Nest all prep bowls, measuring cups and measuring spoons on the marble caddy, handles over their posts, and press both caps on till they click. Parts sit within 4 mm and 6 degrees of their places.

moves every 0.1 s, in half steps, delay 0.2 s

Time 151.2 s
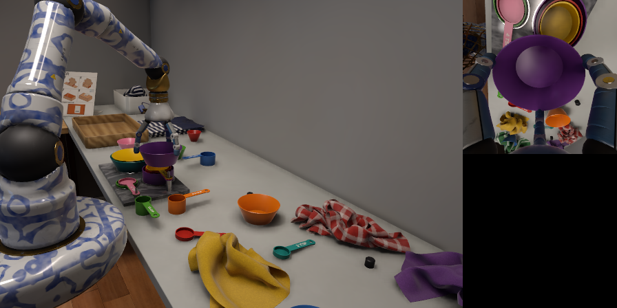C519 R446581509503600496593498537134t500423647i564536647m435537647e406483449

R439500548500484500500e475524524
R462500532502490501500
R483498515
R495498504502498501500t499507502i491494502
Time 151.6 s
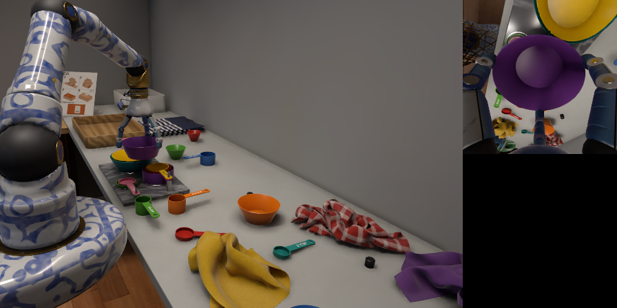C519 R429581524504600496586499550134t500423647i564536647m435537647e400489455

hold
hold
hold
B500505500
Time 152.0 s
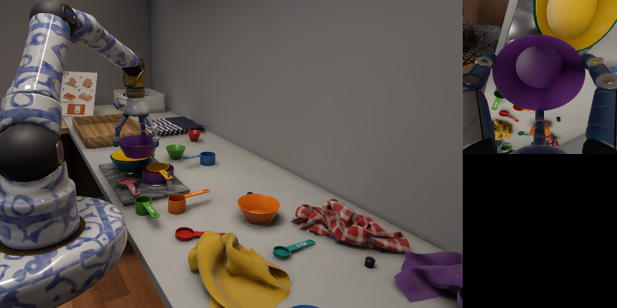C519 R426581526503600497585499552134t500422647i564536647m436536647e399489456

B501514500
B502524500
B503532500
B503536500
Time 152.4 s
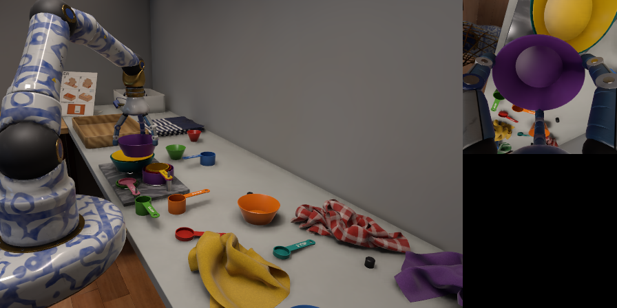C519 R425580529503600497585498552134t500422647i564536647m436536647e398489458

B503538500
B503537500
B503533500
B502527499
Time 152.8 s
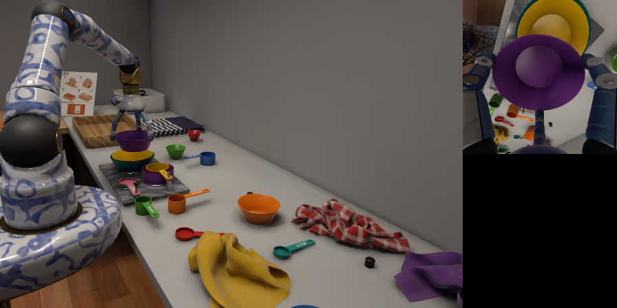C519 R417581544503600497585499552134t500422647i564536647m436536647e391489472

B501519499
hold
hold
hold
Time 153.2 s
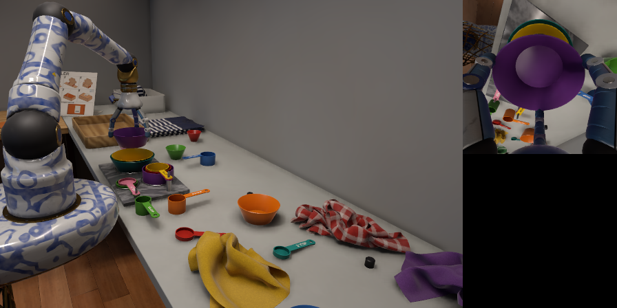C519 R413581553504600497585499552134t500422647i564536647m436536647e385489483

hold
hold
hold
R500516500
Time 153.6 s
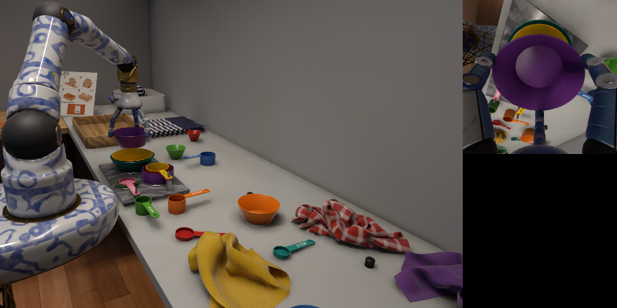C519 R413581553503600497585499552134t500422647i564536647m436536647e385489483

R499534502t499506501i494496501m508493502
R500544500t499505501i496497501m507494502
R499548497499500502500t499504501i497498501m506495502
R498548499t499504501m505497502
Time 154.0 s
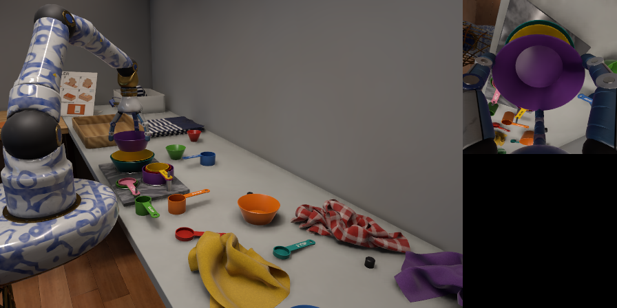C519 R413586553503600497585499552134t500422647i564536647m435536647e385491484

R500546500t499504501i497498501
R500538500i497498501
R500530500t499503501m504497501
R500516500i498499501
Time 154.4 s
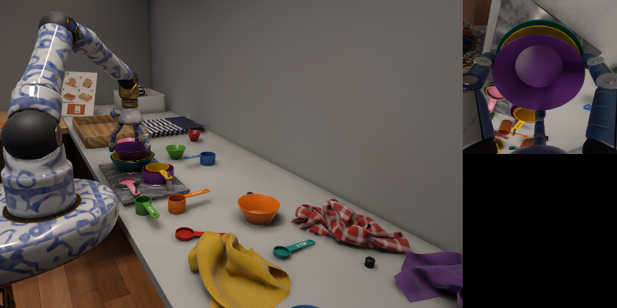C519 R413596553503600496585499552135t500422647i564536647m435536647e385495488

hold
hold
Rm503498501
hold
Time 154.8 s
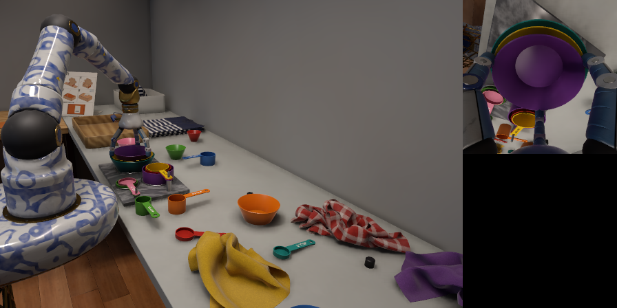C519 R413599553503600497585499552136t500421647i565536647m435536647e386496489

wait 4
Rt500502501i499499501m501499501
hold
hold
Rt500501501i499499501m501499501
R497500501
hold
R500500500
hold
hold
R500500500500500500500t500499499i501500500m499501500
Rt500499500i501500500m499500500
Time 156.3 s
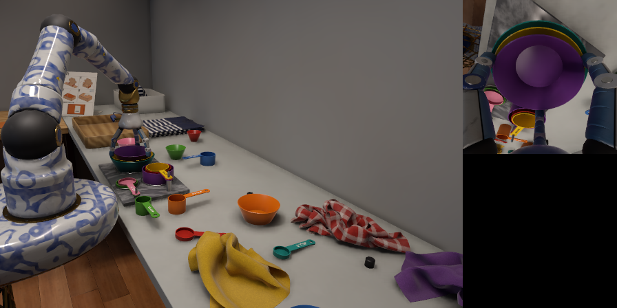C519 R412599553503600497585499552137t500421647i566537648m434537648e385496489

hold
Rt500499500i501501500m499500500
Rt500498500i501501500m499501500
Rt500497499i502502500m498502500
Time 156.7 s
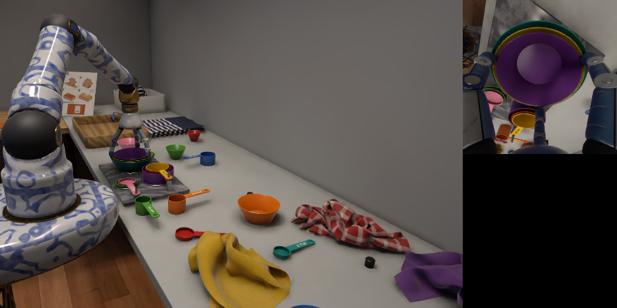C519 R412599553503600497585499552140t500420647i567537648m433538648e385496489

Ri502501500m498502500
Rt500499500
Ri502502499m498501499
Rt500499500i502502499m498501499
Ri502502499
Rt500500499
Ri501501499m499501499
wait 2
R507480493500502500500t500499499i502501499m499501499
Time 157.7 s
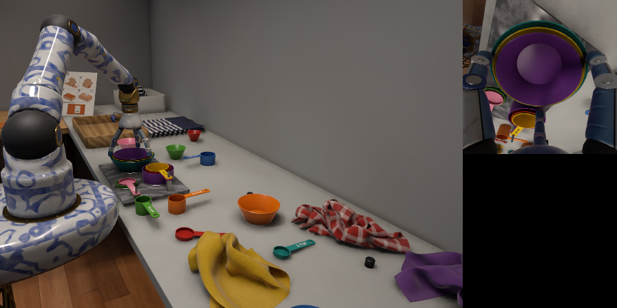C519 R412599553503600497585499552142t500417646i571541646m429541646e385496489

R519462486500504500500t500495498i504503498m496502498
R546462466502510501500
R577472445502518501500i503502498m497502498
R595484433500522500500t500499499e531472475
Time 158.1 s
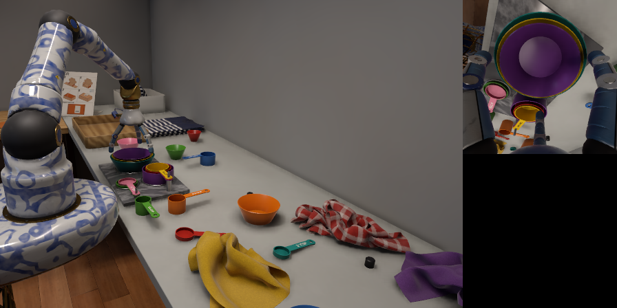C519 R415594551503600497587499550142t500414645i574543645m427542645e386494487

R600494429500522500500e532480480
R601500428500524500500
R601500428500524500500
R601498428501522498500
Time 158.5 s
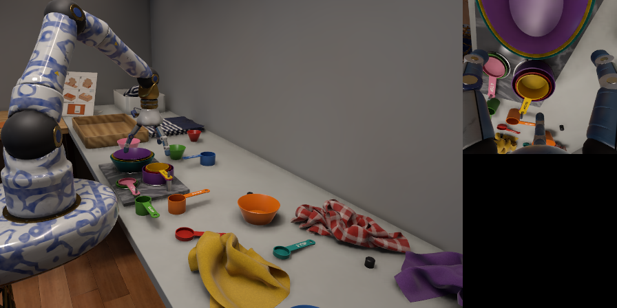C519 R436592536502600498594499535142t500412643i576544643m425544644e394487481

R601498428501522498500
R601500428500524500500
R604500427498524499500
R602500429500524500500
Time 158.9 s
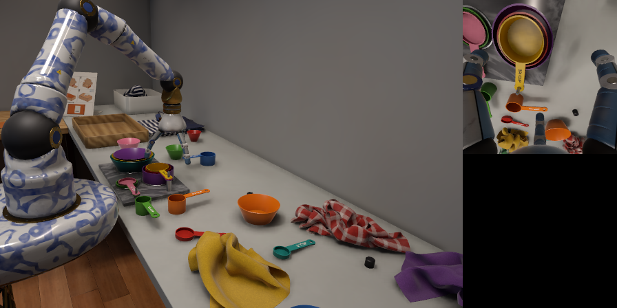C519 R459592520501600499598499518142t500412643i576544643m424544643e404484478

R601500428500522500500e553512497
R599500426500522500500e553516497
R601498428501524498500e558518493
R601500428501524498500e563522491
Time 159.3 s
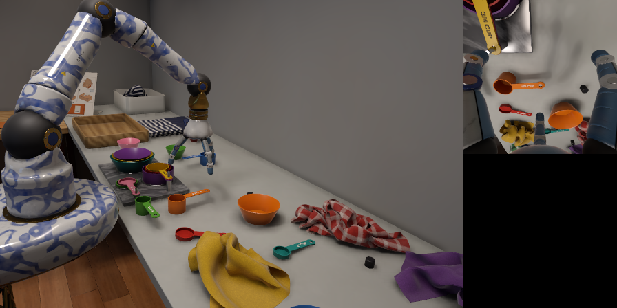C519 R481592503500600499600500500142t500412643i576544643m424544643e416486476

R601500428501522498500e566526491
R599500426500522500500
R598500428500524500500
R596502431501522498500
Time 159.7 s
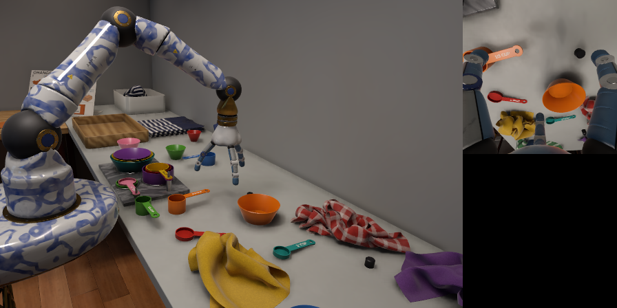C519 R504592487500600499598500482142t500412643i576544643m424544643e431491475

R587506438501520498500
R560514456501514498500
R534518474501508498500
R514512490
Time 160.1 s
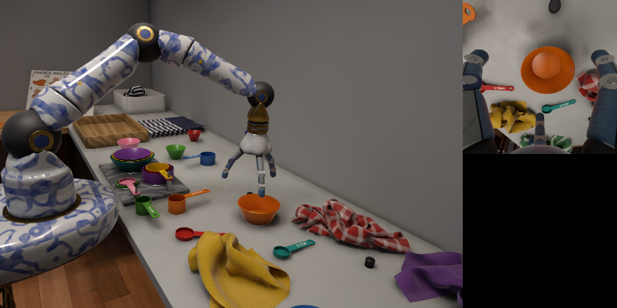C519 R524593473499600500594501466142t500412643i576544643m424544643e447500470

R504504498
hold
hold
hold
Rt500501501i499499501m500500501
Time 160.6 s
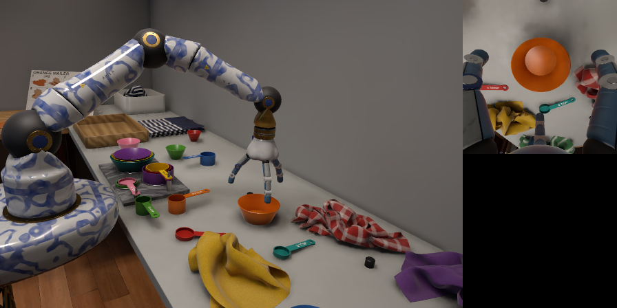C519 R527595471500600500593500464142t500412643i576544643m424544643e451503469

Rt500503502i498498502m502499502
Rt500505503i496498503m504498503
Ri496498503m505497503
Ri497498502
hold
Rt500501500
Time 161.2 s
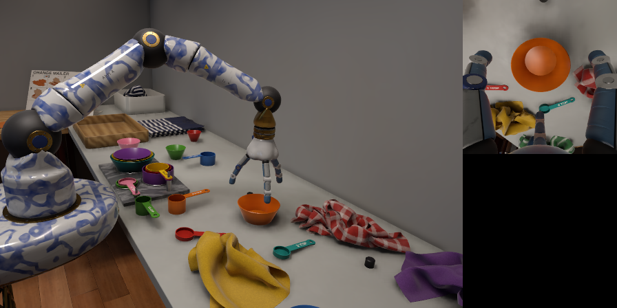C519 R527595471500600500593500464142t500417646i573542646m427542646e451503469

hold
R500502500t500503500i497499500m503498500
R501514498t500502501i496498501m503498501
R504528498t500503501i496498501m504498501
R504542498t500503500i498499500m501499500
R501550498t500503501i497498501m503498501
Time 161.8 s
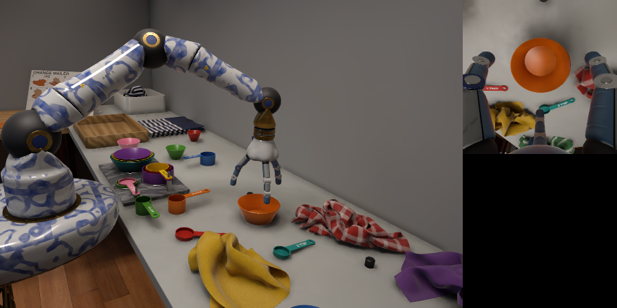C519 R527596471500600500593500464142t500420647i569540647m431540647e451504469

R500542500t500500499i500500499m499500499
R500528500t500501500i499499500m501499500
R500514500i498499500m502499500
Ri499500500m501500500
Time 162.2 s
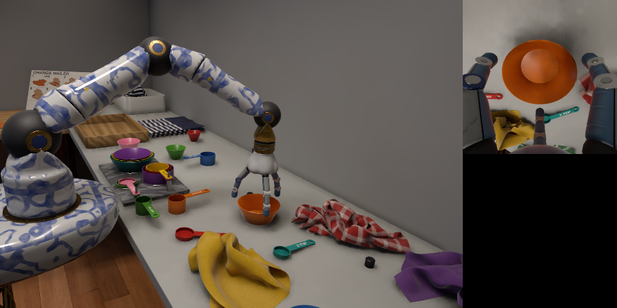C519 R527606470500600500593500464138t500423647i566538648m434538648e454508469

Rt500499499i501501499m499501499
Ri502501499
Rt500502499i499499499m500500499
Rt500506500i496498500m503498500
Ri496497500m504498500
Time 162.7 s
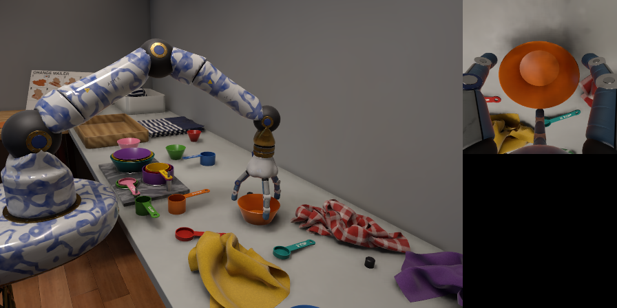C519 R527608470500600500593500464134t500425646i564537647m435538647e455509470

Rt500504500i496497500m504498500
Rt500503500i496498500m504498500
Ri496498500m504498500
Rt500502500i496498500m503498500
Rt500499500i499500500m500499500
Rt500503501i495497501m505497501
Rt500507502i491495502m510495502
hold
Rt500508501i490495501m510494501
hold
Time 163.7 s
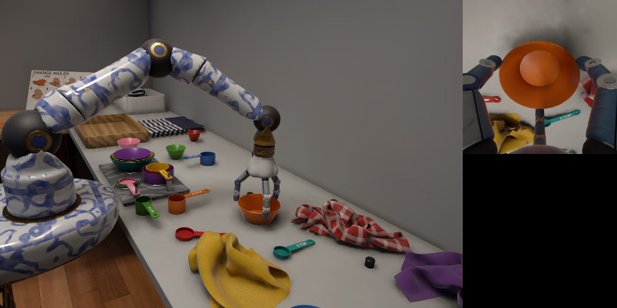C519 R527608470500600500593500464121t500430647i558533647m440535647e455509470

hold
R498478499i491495501
R496452502e482478502
R481428514500496500500e465462506
R462416528500490500500
R440420544500486500500
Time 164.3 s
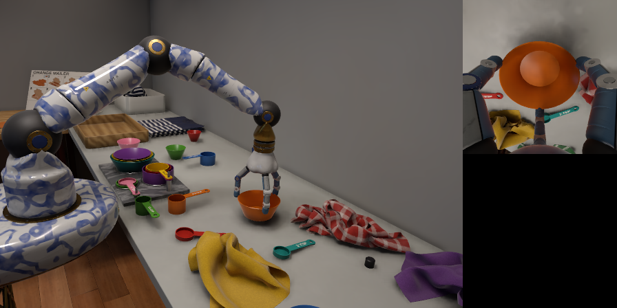C519 R527603470500600500593500464121t500431647i558533647m440534647e453506470

R419436557499482502500
R409454565497480501500
R404468569499478502500
R403480570499478502500
